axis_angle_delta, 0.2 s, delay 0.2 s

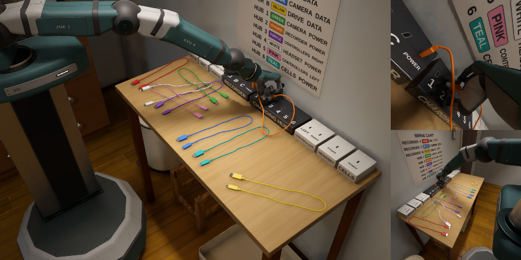R 422 714 42, 37 9 -92, 7 99 12, 4, tips 17 32 107, 19 60 107, 6 43 65. Base. Camera 1156 -81 897, -62 39 -68, 57 82 -5

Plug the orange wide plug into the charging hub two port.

position: -0.7 0.0 0.1; rotation: 0.33 0.94 0.00 0.5; gripper: 0.0; thumb: 0.1 0.7 -0.4; index: 0.1 -0.5 -0.2; middle: 0.0 0.1 -0.2
base: 0.0 0.0 0.0
